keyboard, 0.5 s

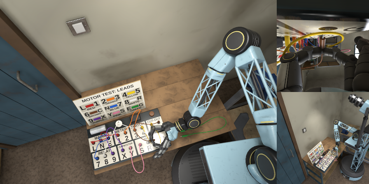R 8 1077 167, -85 37 -37, 37 -6 -93, 0, tips 0 -13 159, 30 94 176, 0 7 161, -30 95 176. Camera 1172, -6 91 42, 100 6 0

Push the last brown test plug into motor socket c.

> d9 r3 w3
